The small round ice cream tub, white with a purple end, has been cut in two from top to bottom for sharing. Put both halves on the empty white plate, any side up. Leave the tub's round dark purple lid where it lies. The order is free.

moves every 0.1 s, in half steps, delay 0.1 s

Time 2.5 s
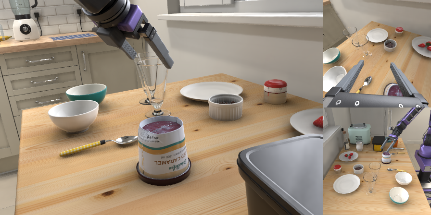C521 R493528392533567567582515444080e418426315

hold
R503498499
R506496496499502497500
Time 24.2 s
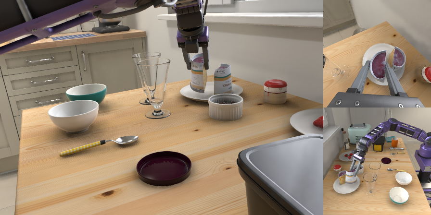C521 R525551465516578560597500474042e495490340

R505524509
R504516506
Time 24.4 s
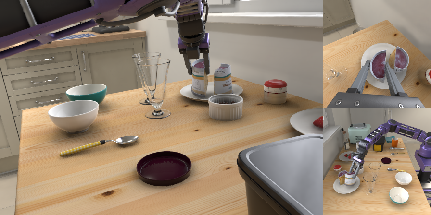C521 R526555466516578560597500474042e496492343

R501508503
hold
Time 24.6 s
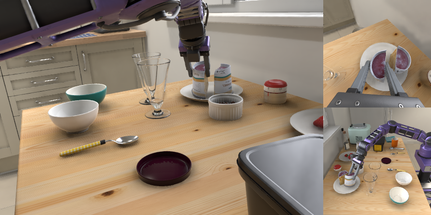C521 R526556467516578560597500474042e496494344

R501500498
hold
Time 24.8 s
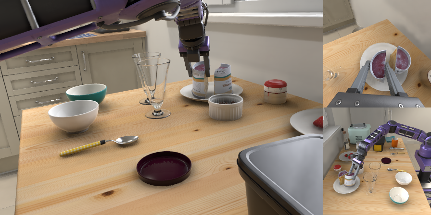C521 R526556467517578560597499474042e496494344

R500500500500500500507
R500504504
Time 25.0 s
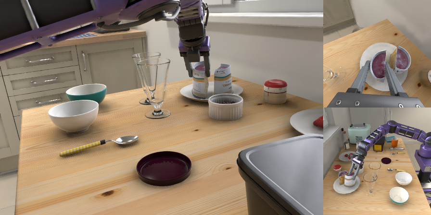C521 R526556467516578560597500474042e496494344

R503506508
R504508511e502518510
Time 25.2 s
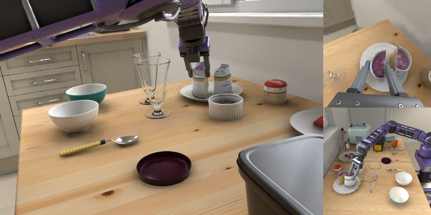C521 R526557467517578560597499474042e496494344

R504506511e504524511
R501508512e506538505
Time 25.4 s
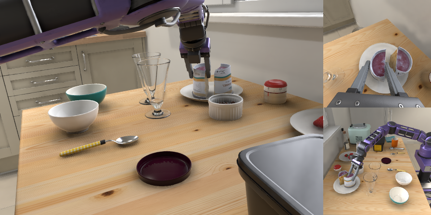C521 R527558469516578560597500474042e496496345

R499506511e507546503
R501506507e504536500
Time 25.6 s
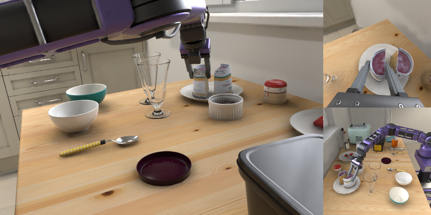C521 R527558470516578560597500474042e496499346

Re501512503
R502506501500500500500
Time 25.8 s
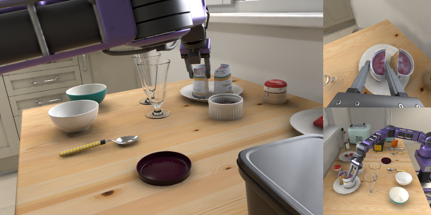C521 R527558470516578561597500474042e497503346

hold
R500506500498500499510
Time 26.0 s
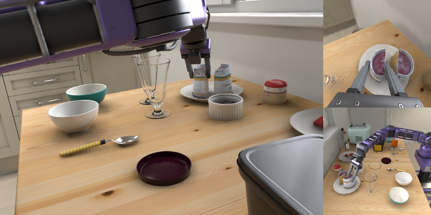C521 R527558470516578561597500474042e497503346

R500506500498500499509
hold
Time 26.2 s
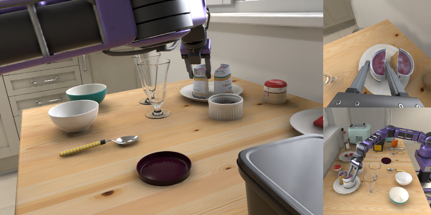C521 R527559470516578561597500474051e497503346

hold
R500494500
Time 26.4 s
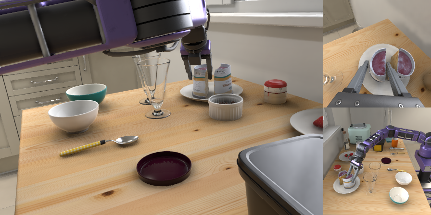C521 R527559470516578561597500474051e497504346

R497464492e494456493
R497430483e487418485
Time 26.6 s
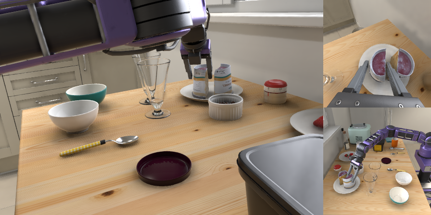C521 R527558470516578560597500474051e497503346

R496408476e486420478
R494406475500500500529
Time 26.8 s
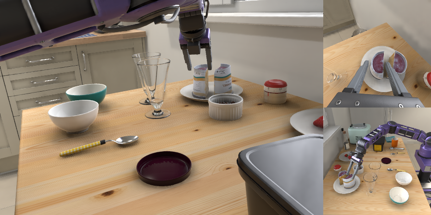C521 R527551469516578561597500474051e496495345

R495412478
R495432482
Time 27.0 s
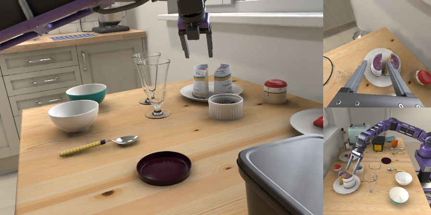C521 R526539465517578561597500474066e494488342

R498462490
hold
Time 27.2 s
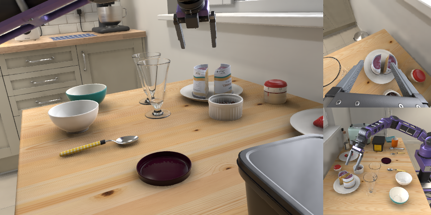C521 R526532464516578561597500474080e494484340

hold
hold
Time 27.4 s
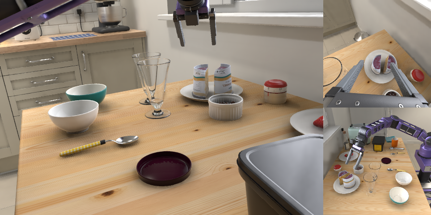C521 R526532464516578561597500474080e493484339

hold
hold
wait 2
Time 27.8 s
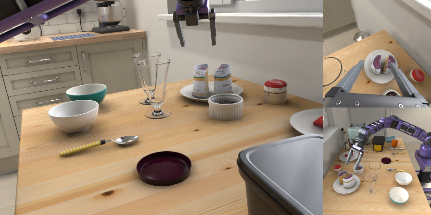C521 R526532464516578561597500474080e493484340

hold
hold
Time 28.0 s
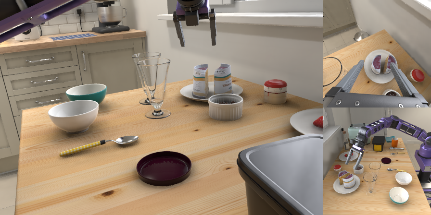C521 R526532464516578561597500474080e493484340

hold
hold
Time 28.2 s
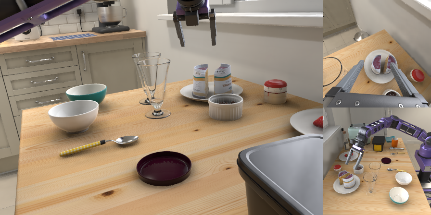C521 R526532464516578561597500474080e493484340

hold
hold
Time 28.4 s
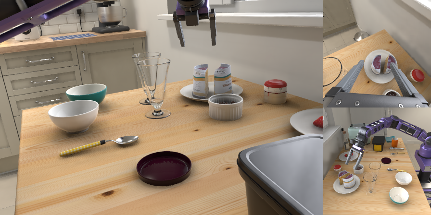C521 R526532464516578561597500474080e493484340

hold
hold
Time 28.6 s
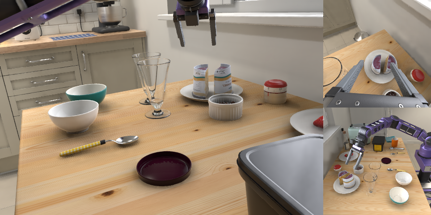C521 R526532464516578561597500474080e493484340

done
